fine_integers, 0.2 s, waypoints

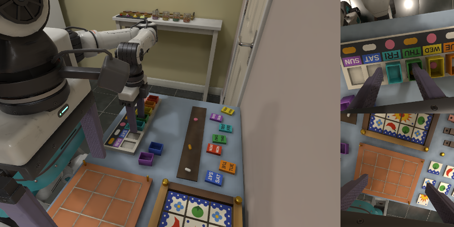R 318 -209 224, 0 0 -100, 0 -100 0, 128. L 292 165 32, 0 1 -100, 11 99 1, 65. Base. Camera 474 -357 504, -9 78 -62, 99 14 3
31765,-20867,22351,-31415,-6,3,12800,29227,16500,3186,1669,31337,82,6475,0,0,0

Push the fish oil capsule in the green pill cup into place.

31759,-20867,22376,-31416,-4,4,12800,28941,16497,3081,1675,31396,16,6478,-14,1,1
